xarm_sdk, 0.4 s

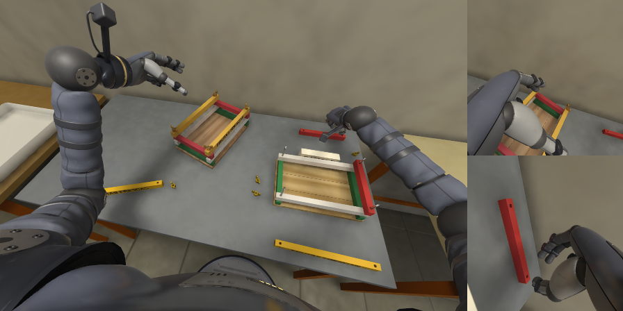R 701 -306 105, 26 -48 -84, 89 46 1, 29, tips 15 25 124, 24 69 125, 6 69 125, -10 40 66, -22 39 59. L 535 233 361, 35 -73 -58, -91 -42 -1, 96, tips 15 12 123, 23 -106 124, 6 -106 125, -10 -40 67, -22 -39 60. Base. Camera 122 13 625, 58 11 -81, 18 -98 0
right.set_servo_cartesian([701.2, -306.2, 104.7, 179.5, 33.3, 117.3])
right.set_gripper_position(257)
right.move_thumb(14.7, 25.0, 124.0)
right.move_index(23.9, 69.2, 125.4)
right.move_middle(6.5, 68.9, 125.3)
right.move_ring(-9.8, 40.3, 65.6)
right.move_little(-21.6, 39.2, 59.0)
left.set_servo_cartesian([534.8, 232.8, 360.7, -179.4, -54.2, -65.4])
left.set_gripper_position(850)
left.move_thumb(15.1, 12.3, 123.0)
left.move_index(23.3, -105.5, 124.3)
left.move_middle(5.9, -106.1, 125.3)
left.move_ring(-9.8, -40.1, 66.6)
left.move_little(-21.7, -39.1, 60.0)
base.move(0.0, 0.0, 0.0)

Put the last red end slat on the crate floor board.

right.set_servo_cartesian([733.0, -293.3, 83.9, 179.9, 34.9, 100.3])
right.set_gripper_position(255)
right.move_thumb(14.9, 25.0, 124.0)
right.move_index(23.9, 69.3, 125.3)
right.move_middle(6.4, 68.6, 125.4)
right.move_ring(-9.9, 40.2, 65.5)
right.move_little(-21.4, 39.2, 59.0)
left.move_thumb(15.0, 12.0, 123.1)
left.move_index(22.6, -105.6, 124.3)
left.move_middle(5.5, -106.2, 125.3)
left.move_ring(-9.8, -40.7, 66.4)
left.move_little(-21.3, -39.7, 60.8)
